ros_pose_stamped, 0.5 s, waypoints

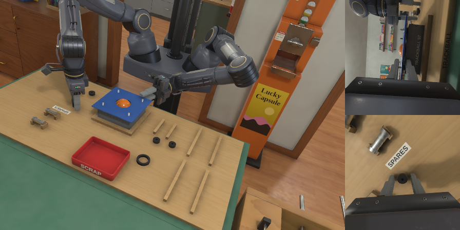R 536 -278 29, 0 1 -100, -79 -61 0, 40. L 449 -47 73, 85 -52 0, 0 0 -100, 17. Base. Camera 1283 116 634, -81 -3 -59, -17 97 18
right_pose: {position: {x: 0.5362, y: -0.2783, z: 0.0289}, orientation: {x: -0.897, y: 0.441, z: 0.002, w: 0.002}}
right_gripper: {position: 0.0400}
left_pose: {position: {x: 0.4494, y: -0.0467, z: 0.0729}, orientation: {x: -0.347, y: 0.617, z: -0.616, w: 0.346}}
left_gripper: {position: 0.0171}
base: {forward: 0.0000, left: 0.0000, turn_left: 0.000}

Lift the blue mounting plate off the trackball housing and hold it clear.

right_pose: {position: {x: 0.5361, y: -0.2782, z: 0.0458}, orientation: {x: -0.899, y: 0.438, z: 0.001, w: 0.002}}
left_pose: {position: {x: 0.4493, y: -0.0465, z: 0.0728}, orientation: {x: -0.346, y: 0.618, z: -0.615, w: 0.345}}
left_gripper: {position: 0.0000}
base: {forward: 0.0002, left: 0.0009, turn_left: 0.000}
